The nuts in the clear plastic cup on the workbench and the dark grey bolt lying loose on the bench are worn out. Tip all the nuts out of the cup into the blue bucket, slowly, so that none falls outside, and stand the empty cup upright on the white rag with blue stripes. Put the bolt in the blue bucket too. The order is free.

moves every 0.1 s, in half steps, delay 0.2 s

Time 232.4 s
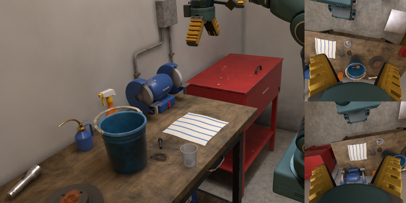C524 R582540537500600500440500420087e654535535 L533553473500600500439500420087e589536418

hold
R498506496502500501500
R495516492502500504500
R488532485505500508500
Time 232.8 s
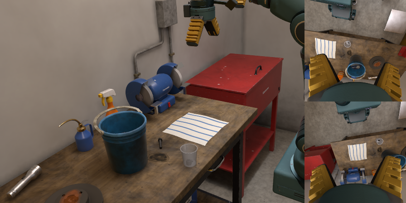C524 R582541537500600500440500420087e654535535 L533553473500600500439500420087e589536418

R482550476508500510500
R475568469511500512500
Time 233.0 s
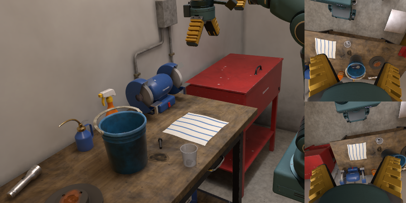C524 R581543536498600501439500420087e655535535 L533553473500600500439500420087e589536418

R470582462512500515500
R468588458512500518500
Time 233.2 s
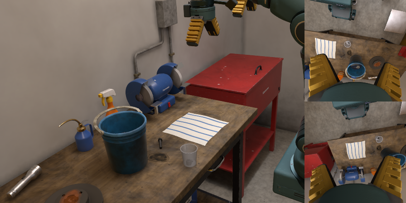C524 R579550533494600505439500420087e658535535 L533553473500600500439500420087e589536418

R466592457513500520500
R466592457513500520500
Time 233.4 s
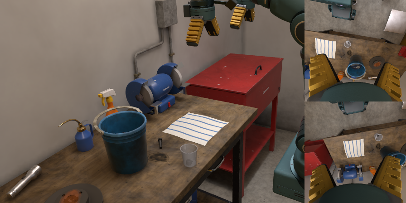C524 R575559529489599510439501420087e661535534 L533553473500600500439500420087e589536418

R466590457514500519500
R466590457514500519500
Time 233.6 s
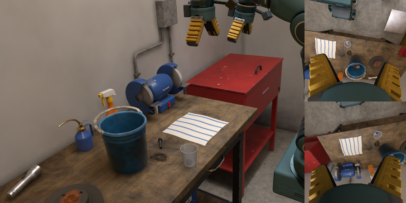C524 R571570524481597515439500421087e662535534 L533553473500600500439500420087e589536418

R466592457513498520500
R466590457513500520500
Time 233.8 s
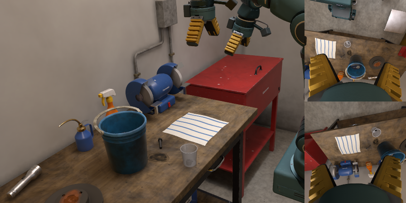C524 R568580519475595520439501421087e662534533 L533553473500600500439500420087e589536418

R466590457514500519500
R464594456514500519500
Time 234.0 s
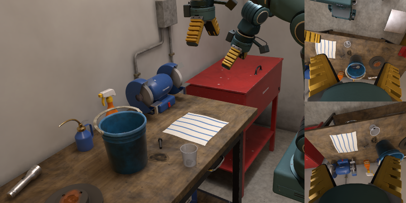C524 R564590515468591525439500420087e660534532 L533553473500600500439500420087e589536418

R466590457512500518500
R466590457514500519500
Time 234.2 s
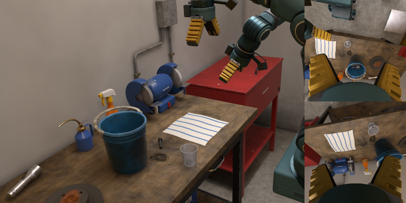C524 R560600510462587530439501421087e654534530 L533553473500600500439500420087e589536418

R465590458514500519500
R466592457513498520500
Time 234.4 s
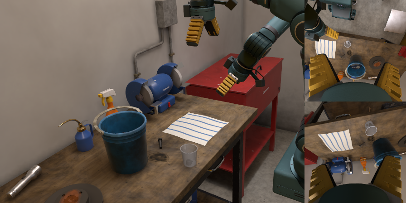C524 R557610505456583534439501421087e648535527 L533553473500600500439500420087e589536418

R466590457513498520500
R466592457514500519500
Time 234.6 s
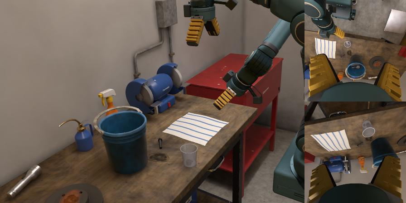C524 R553620500451578538439501421087e639536522 L533553473500600500439500420087e589536418

R464592456514500519500
R460594462514500519500
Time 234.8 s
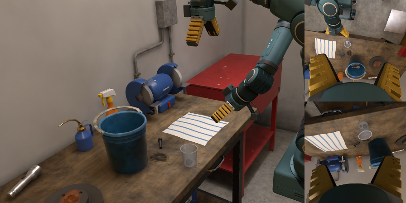C524 R550630495445572542440500420087e630538515 L533553473500600500439500420087e589536418

R457592475511500516500
R458584492509500513500
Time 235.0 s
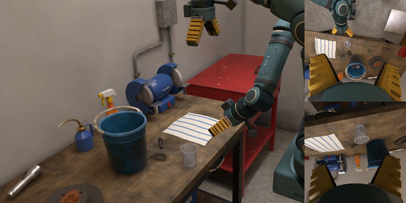C524 R546641491441566545440500420087e620543506 L533553473500600500439500420087e589536418

R459570509505500508500
R466552516502500504500
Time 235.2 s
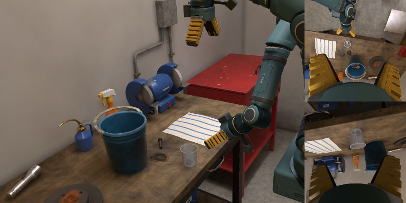C524 R541651488437561548439500420087e611550498 L533553473500600500439500420087e589536418

R478534516
R487516509
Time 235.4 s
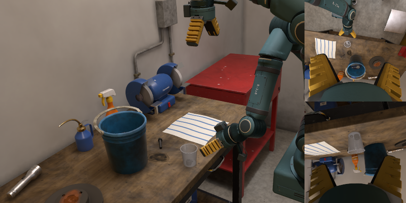C524 R537658490436559549439500421087e604556495 L533553473500600500439500420087e589536418

hold
hold
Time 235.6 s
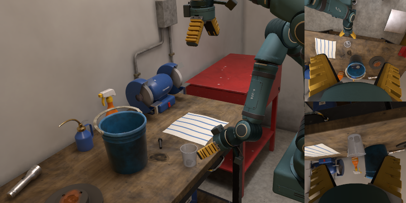C524 R535661491436559549439500421087e601559494 L533553473500600500439500420087e589536418

R499500502
R495506504
R487514509
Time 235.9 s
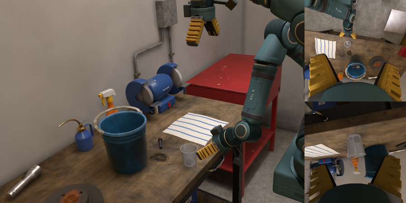C524 R535661491436559549439500421087e600560494 L533553473500600500439500420087e589536418

R478524516
R469534523
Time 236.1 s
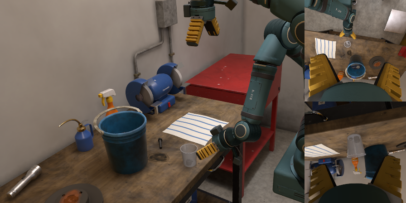C524 R534661492436559549439500421087e600560494 L533553473500600500439500420087e589536418

R464544527
R457546530
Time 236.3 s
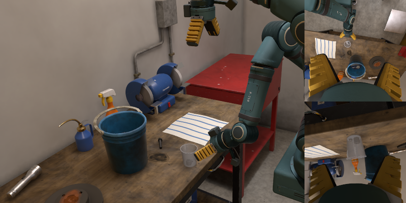C524 R532664493436559549439500421087e598562495 L533553473500600500439500420087e589536418

R461538527
R470530524
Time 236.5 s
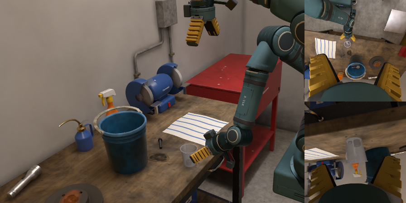C524 R528669496436559549439500421087e594567496 L533553473500600500439500420087e589536418

R479522518
R485516512
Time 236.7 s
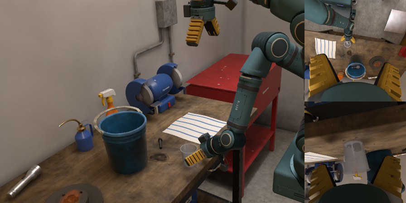C524 R523673499436559549439500421087e590571497 L533553473500600500439500420087e589536418

hold
hold
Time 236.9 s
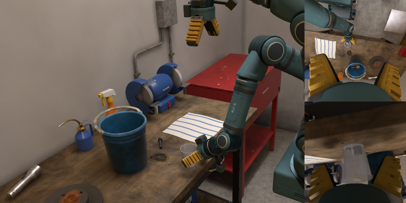C524 R521676502436559549439500421087e588574498 L533553473500600500439500420087e589536418

R500500500500500500460
R500500500500500500460
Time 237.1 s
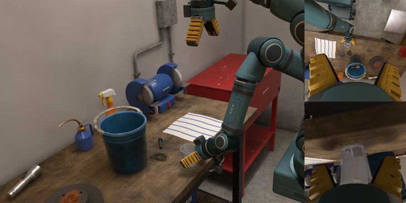C524 R520677502436559549439500421087e588574498 L533553473500600500439500420087e589536418

R500500500500500500460
R500500500500500500460
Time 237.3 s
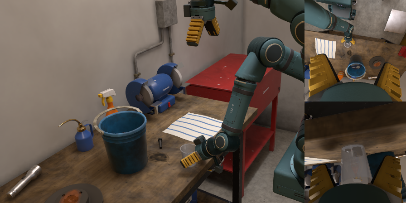C524 R520677502436559549439500421087e588574498 L533553473500600500439500420087e589536418

hold
hold
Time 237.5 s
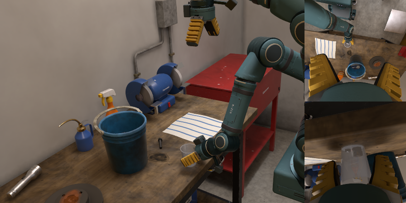C524 R520677502436559549439500421063e588574498 L533553473500600500439500420087e589536418

hold
hold
